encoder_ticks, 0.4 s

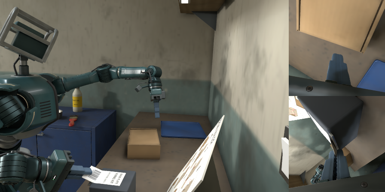R joints 123 132 -120 125 -58 49 -125, 344 -390 988, 76 55 -35, -48 11 -87, 4. L joints 107 14 -101 53 -63 80 36, 605 55 1047, 8 -28 -96, 4 96 -28, 0. Torso joints 359. Base. Camera 461 -1090 1352, 7 98 -18, 100 -6 3
3451,3551,686,3468,1393,2603,628,4,3262,2206,898,2655,1334,2962,2461,0,359,0,0,2048

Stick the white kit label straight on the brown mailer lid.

3449,3546,685,3464,1390,2604,634,0,3261,2202,897,2648,1334,2964,2458,0,358,0,0,2048
